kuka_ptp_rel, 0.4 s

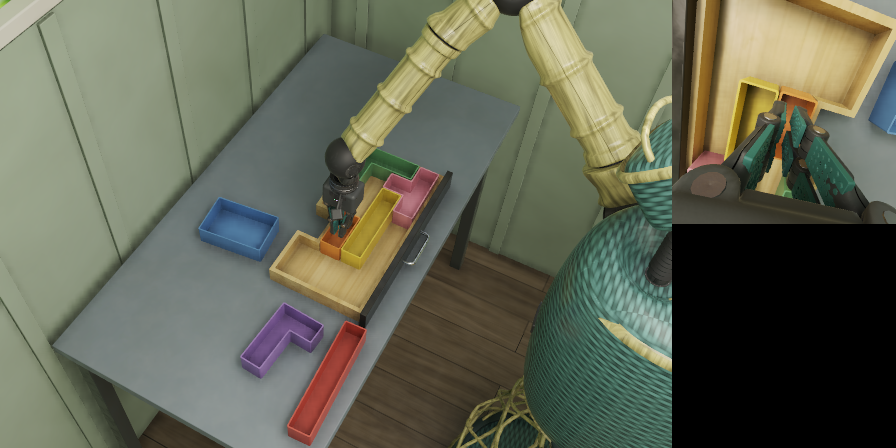R joints 136 17 22 114 -49 -37 -38, 674 -151 118, 1 0 -100, 100 -8 1, 8. Torso joints 628. Camera 270 865 1553, 23 -56 -80, -91 -41 2

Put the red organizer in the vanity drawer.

PTP_REL {A1 1.78, A2 -8.53, A3 5.48, A4 3.12, A5 3.87, A6 2.36, A7 7.43}
GRIP(9.2)
